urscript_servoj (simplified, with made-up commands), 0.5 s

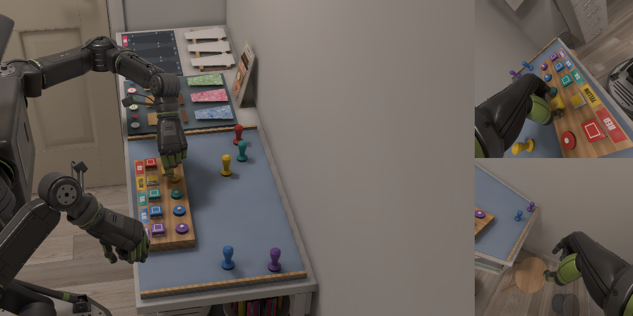R joints 107 99 -72 134 -93 89 -138, 324 -381 1029, 0 0 -100, 99 -13 0, 27, tips 15 18 124, 15 76 126, 6 43 74, -10 40 66, -22 39 59. L joints 81 41 -79 102 104 -63 -33, 438 65 887, 0 -1 -100, -1 100 -1, 14, tips 15 -26 124, 15 -68 125, 7 -43 65, -10 -40 58, -21 -40 52. Torso joints 334. Base. Camera 368 -1354 2046, 14 77 -62, 98 -17 1
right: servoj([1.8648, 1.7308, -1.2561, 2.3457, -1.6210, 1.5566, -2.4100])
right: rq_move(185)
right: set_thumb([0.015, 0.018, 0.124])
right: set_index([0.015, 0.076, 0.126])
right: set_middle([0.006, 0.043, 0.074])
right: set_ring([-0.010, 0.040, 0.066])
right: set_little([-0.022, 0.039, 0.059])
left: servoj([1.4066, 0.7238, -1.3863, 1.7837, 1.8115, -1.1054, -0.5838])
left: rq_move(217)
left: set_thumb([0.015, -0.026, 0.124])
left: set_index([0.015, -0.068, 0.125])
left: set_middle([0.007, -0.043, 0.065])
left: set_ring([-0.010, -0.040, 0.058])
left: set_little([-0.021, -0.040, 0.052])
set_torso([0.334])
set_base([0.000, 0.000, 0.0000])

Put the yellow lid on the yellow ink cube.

right: set_thumb([0.015, 0.018, 0.125])
right: set_index([0.016, 0.076, 0.126])
right: set_little([-0.022, 0.040, 0.059])
left: servoj([1.3730, 0.8024, -1.3853, 1.9492, 1.7762, -1.0783, -0.5221])
left: rq_move(253)
left: set_thumb([0.016, -0.041, 0.120])
left: set_index([0.017, -0.054, 0.121])
left: set_middle([0.007, -0.044, 0.063])
left: set_ring([-0.010, -0.043, 0.056])
left: set_little([-0.022, -0.042, 0.051])
set_base([0.000, 0.000, 0.0001])
